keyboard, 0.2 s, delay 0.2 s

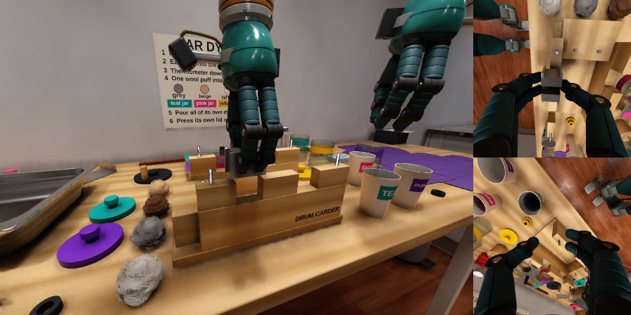R 228 16 268, -8 99 10, -38 6 -92, 41, tips 0 -30 146, 12 28 146, -12 28 146. L 11 68 218, 1 100 -4, -32 4 95, 21, tips 0 18 145, 12 -20 146, -12 -20 146. Base. Head -18 17. Camera 1079, 0 30 96, 100 0 0

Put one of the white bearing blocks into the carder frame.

L> a1 x15
